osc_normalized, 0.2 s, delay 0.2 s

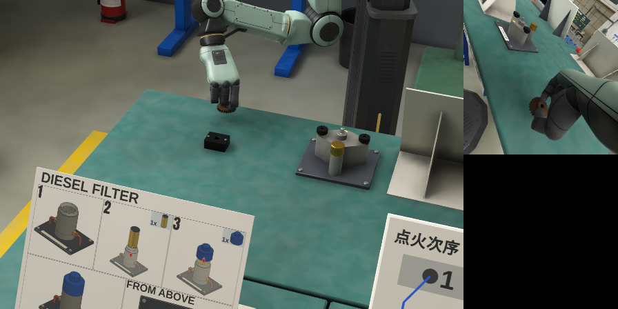R 307 199 41, 0 0 -100, -28 96 0, 8, tips 22 36 129, 24 72 130, 8 54 76, -13 51 68. Base. Camera 312 1957 1099, -1 -82 -57, -100 0 2

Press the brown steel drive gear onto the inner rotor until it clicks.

[-0.119, 0.129, 0.064, 0.001, 0.002, 0.028, 1.00, 0.000, 0.014, -0.001, 0.003, -0.013, -0.006, 0.000, 0.000, 0.000, 0.000, 0.000, 0.000, 0.000, 0.000, 0.000]
